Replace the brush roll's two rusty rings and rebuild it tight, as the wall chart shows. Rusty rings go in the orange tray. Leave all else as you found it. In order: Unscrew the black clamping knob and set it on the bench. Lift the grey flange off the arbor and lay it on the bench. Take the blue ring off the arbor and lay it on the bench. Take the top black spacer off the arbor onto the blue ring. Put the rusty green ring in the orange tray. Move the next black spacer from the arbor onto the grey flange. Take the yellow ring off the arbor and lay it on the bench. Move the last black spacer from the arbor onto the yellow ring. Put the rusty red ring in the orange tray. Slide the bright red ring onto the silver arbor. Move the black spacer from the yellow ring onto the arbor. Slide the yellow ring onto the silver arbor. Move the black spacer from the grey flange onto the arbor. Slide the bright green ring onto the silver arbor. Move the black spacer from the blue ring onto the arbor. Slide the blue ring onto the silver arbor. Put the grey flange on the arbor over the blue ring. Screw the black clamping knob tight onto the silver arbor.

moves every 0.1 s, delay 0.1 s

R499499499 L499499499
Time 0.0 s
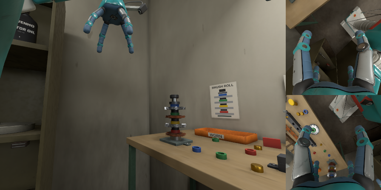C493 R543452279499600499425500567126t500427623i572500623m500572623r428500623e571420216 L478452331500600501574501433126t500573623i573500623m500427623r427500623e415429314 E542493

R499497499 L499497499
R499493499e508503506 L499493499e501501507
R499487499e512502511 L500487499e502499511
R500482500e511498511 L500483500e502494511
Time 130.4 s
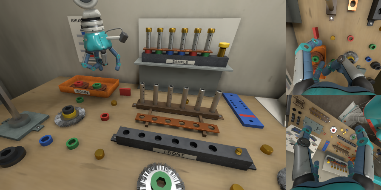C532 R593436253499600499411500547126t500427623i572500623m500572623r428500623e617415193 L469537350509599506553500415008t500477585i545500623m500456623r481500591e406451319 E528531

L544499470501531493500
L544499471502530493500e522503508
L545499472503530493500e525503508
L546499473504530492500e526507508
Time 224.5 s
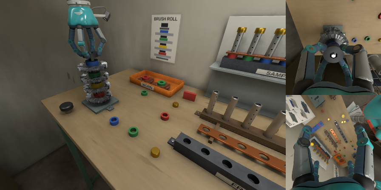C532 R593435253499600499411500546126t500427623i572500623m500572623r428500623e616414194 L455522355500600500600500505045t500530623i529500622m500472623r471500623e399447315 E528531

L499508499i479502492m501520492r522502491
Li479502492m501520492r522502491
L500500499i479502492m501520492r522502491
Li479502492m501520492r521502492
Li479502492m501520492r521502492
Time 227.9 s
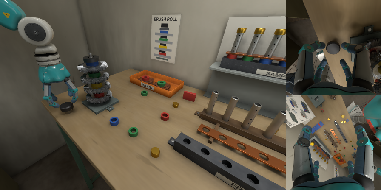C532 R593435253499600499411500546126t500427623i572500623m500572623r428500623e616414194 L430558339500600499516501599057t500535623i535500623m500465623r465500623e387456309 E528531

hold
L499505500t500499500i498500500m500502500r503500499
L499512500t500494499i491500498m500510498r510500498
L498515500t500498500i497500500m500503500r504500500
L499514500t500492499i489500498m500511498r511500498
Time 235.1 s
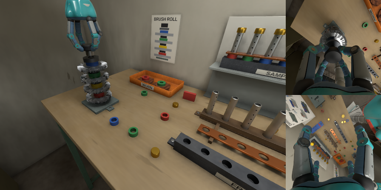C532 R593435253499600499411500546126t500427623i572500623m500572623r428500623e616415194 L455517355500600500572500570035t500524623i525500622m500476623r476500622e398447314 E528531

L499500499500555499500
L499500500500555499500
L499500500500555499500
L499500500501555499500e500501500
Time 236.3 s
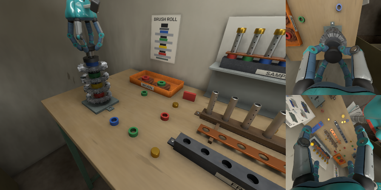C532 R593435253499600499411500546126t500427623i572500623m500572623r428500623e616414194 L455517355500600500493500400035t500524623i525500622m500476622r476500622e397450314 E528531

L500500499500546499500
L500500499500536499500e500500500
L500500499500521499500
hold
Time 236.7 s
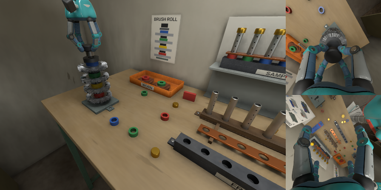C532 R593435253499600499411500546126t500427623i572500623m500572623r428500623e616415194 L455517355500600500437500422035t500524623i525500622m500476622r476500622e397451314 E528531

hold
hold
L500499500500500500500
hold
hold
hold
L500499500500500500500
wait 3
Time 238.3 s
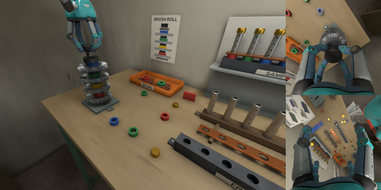C532 R593435253499600499411500546126t500427623i572500623m500572623r428500623e616415194 L455517355500600500437500422039t500526623i526500623m500474623r474500623e397451315 E528531

L499498499500442501500t500507500i506500500m500494500r494500500
L499498499499440501500t500506499i505500500r494500500
L500498499499440501500t500503499i503500500m500497500r496500500e502495500
L500498500500440501500r499500500
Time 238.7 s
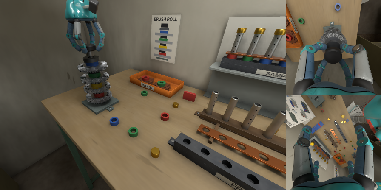C532 R593435253499600499411500546126t500427623i572500623m500572623r428500623e616415194 L455518355500600500509500400050t500532623i532500623m500468623r469500623e397451315 E528531

L500498500500439501500t500499500
L499498499500439501500
L499498499500440501500
L500498499500440501500e501495499
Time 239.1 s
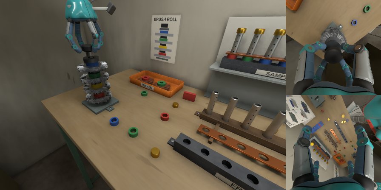C532 R593435253499600499411500546126t500427623i572500623m500572623r428500623e616415194 L455518355500600500583500445052t500533623i533500623m500467623r467500623e398449314 E528531

L500498499500440501500
L500498499500440501500
L499499499499440501500
L499499500500439500500
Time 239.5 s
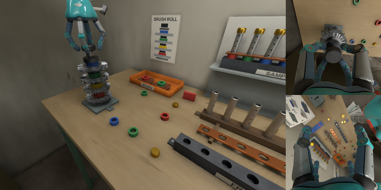C532 R593435253499600499411500546126t500427623i572500623m500572623r428500623e616415194 L455517355500600500596500529052t500532623i533500623m500467623r467500623e398448314 E528531

L500498500500440501500e501495499
L500498499500439501500
L500498499500440501500
L499499499499440501500
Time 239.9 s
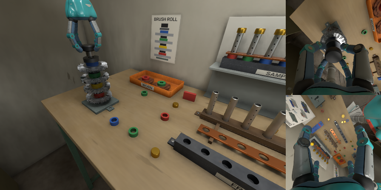C532 R593435253499600499411500546126t500427623i572500623m500572623r428500623e616415194 L455517355500600500537500593052t500532623i533500623m500467623r467500623e399446314 E528531

L499498500499439501500
L500498500500439501500e503495500
L500498499500440501500
L500498499500440501500
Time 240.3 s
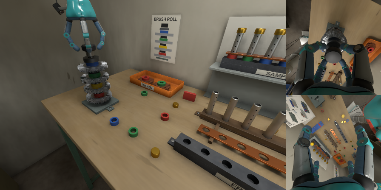C532 R593435253499600499411500546126t500427623i572500623m500572623r428500623e616415194 L455517355500600500451500587052t500532623i533500623m500467623r467500623e399445314 E528531

L499498499500439501500
L500498499500441501500
L500499499499450500500e503495500
L500499500499461500500
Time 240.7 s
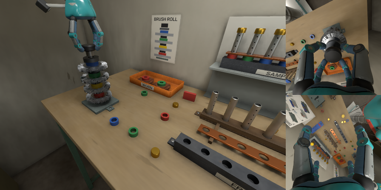C532 R593435253499600499411500546126t500427623i572500623m500572623r428500623e616414194 L455517355500600500402500518052t500532623i533500623m500467623r467500623e399444314 E528531

L499498500500478500500
L499498499500492500500
hold
hold
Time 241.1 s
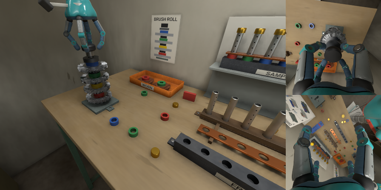C532 R593435253499600499411500546126t500427623i572500623m500572623r428500623e616415194 L455517355500600500402500481052t500532623i533500623m500467623r467500623e400443313 E528531

Lt500497500i496500500m500504500r504500500
Lt500496500m500505500r505500500
L500499499500501500500t500496500i496500500
Lt500496500i496500500m500505500r505500500
Lt500496500i496500500m500505500r505500500
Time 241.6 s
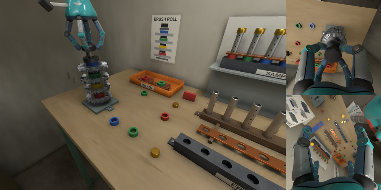C532 R593435253499600499411500546126t500427623i572500623m500572623r428500623e616415194 L455517355500600500402500482044t500529623i529500623m500471623r471500623e400443314 E528531

L499499500500504500500t500496500i496500500m500505500r505500500
L499499500501523500500t500496500i496500500m500500499r501500500
L499499499501544500500t500498500i496500499m500505499r504500499
L500499499500554499500t500492497i487500495m500515494r513500495
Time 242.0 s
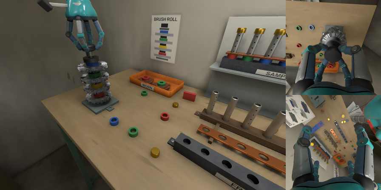C532 R593435253499600499411500546126t500427623i572500623m500572623r428500623e616415194 L455517355500600500400500496038t500525623i527500623m500474623r475500623e400443314 E528531

L500499499500556499500t500486493i479500490m500524489r522500489
L499499499501556499500t500484492i476500488m500526487r525500487e499501500
L499498499501556499500i477500489m500525488r524500488
L499498499500556499500
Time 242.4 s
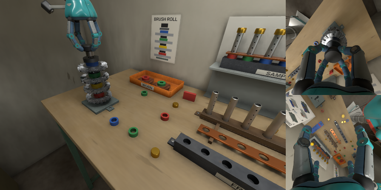C532 R593435253499600499411500546126t500427623i572500623m500572623r428500623e616415194 L455517355500600500428500569035t500524622i525500622m500475623r476500622e399445314 E528531

L499498499500556499500
L499498499501556499500
L499498499501556499500e498501499
L499498499501556499500
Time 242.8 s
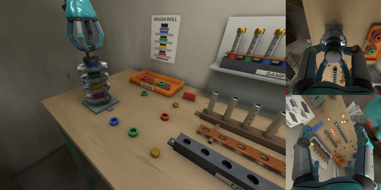C532 R593435253499600499411500546126t500427623i572500623m500572623r428500623e616415194 L455517355500600500502500600035t500524622i524500622m500475623r476500622e398447314 E528531

L499498499500556499500
L499498499500556499500
L499498499501556499500e499502500
L499498499501556499500
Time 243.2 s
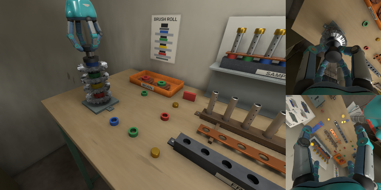C532 R593435253499600499411500546126t500427623i572500623m500572623r428500623e616415194 L455517355500600500575501567035t500524622i524500622m500476623r476500623e398448314 E528531

L499498499500556499500
L499498499500556499500e499502500
L499498499500556498500
L499498500500556498500
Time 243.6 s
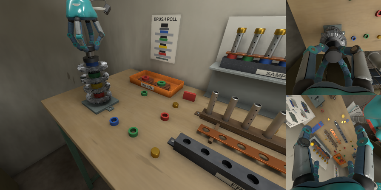C532 R593435253499600499411500546126t500427623i572500623m500572623r428500623e616415194 L455517355499600500600501490035t500524622i524500622m500476623r476500623e398449314 E528531

L499498500500556499500e500500500
L499498500501555499500
L499498500500555499500
L499498500500556499500
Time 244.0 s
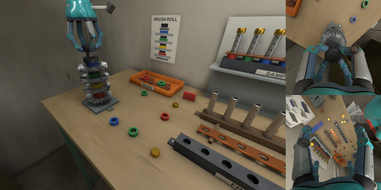C532 R593435253499600499411500546126t500427623i572500623m500572623r428500623e616415194 L455517355500600500561500421035t500524622i524500622m500476622r476500623e397449314 E528531

L500498500500556499500
L500498499500556499500e500500500
L500498499500555499500
L500498499500547499500
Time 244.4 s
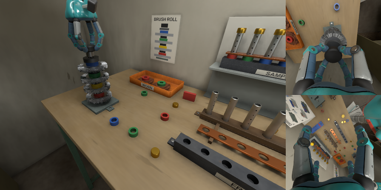C532 R593435253499600499411500546126t500427623i572500623m500572623r428500623e616415194 L455517355500600500484500401035t500524622i524500622m500476622r476500622e397451314 E528531

L500498499500536499500
L500498499500521499500
hold
hold
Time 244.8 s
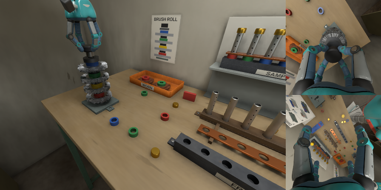C532 R593435253499600499411500546126t500427623i572500623m500572623r428500623e616415194 L455517355500600500436500423035t500524622i524500622m500476623r476500622e397451314 E528531

hold
Lt500492497i488500496m500513495r512500495
Lt500501500i499500500m500501500r501500500
Lt500502500i501500500m500499500r499500500
L500498499500495501500t500502500i502500500m500498500r498500500
L500499499500475501500t500503500i503500500m500497500r497500500
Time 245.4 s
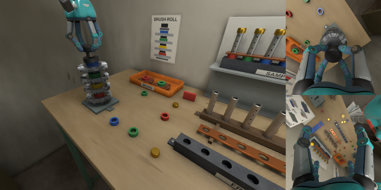C532 R593435253499600499411500546126t500427623i572500623m500572623r428500623e616415194 L455517355500600500436500424039t500526623i526500623m500474623r474500623e397451314 E528531

L499499499499453501500t500505500i505500500m500494500r494500500
L499499499499442501500t500505500i505500500r493500500e501494499
L499499500500440501500i504500500r496500500
L500498500500440501500
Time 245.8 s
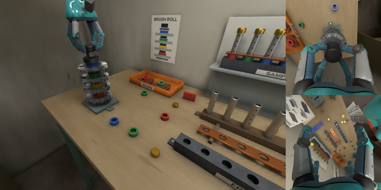C532 R593435253499600499411500546126t500427623i572500623m500572623r428500623e616415194 L455517355500600500498500400049t500531623i531500623m500469623r468500623e397450314 E528531

L500499499500440501500
L499499499500440501500
L499499499500439501500
L500498499500439500500e502496500
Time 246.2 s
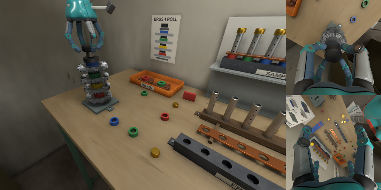C532 R593435253499600499411500546126t500427623i572500623m500572623r428500623e616415194 L455517355499600500576500435051t500532623i532500623m500468623r467500623e398450314 E528531

L500498500500440500500
L499498500499440501500
L499499499499439501500
L500499499500440501500
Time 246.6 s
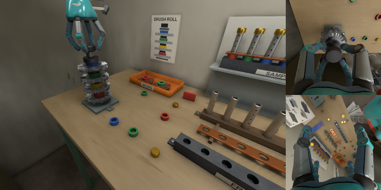C532 R593435253499600499411500546126t500427623i572500623m500572623r428500623e616415194 L455517355500600500598500519051t500532623i532500623m500468623r467500623e398448314 E528531

L500498499500440501500e501495499
L500498499500440501500
L500499499500440501500
L499499499499440501500
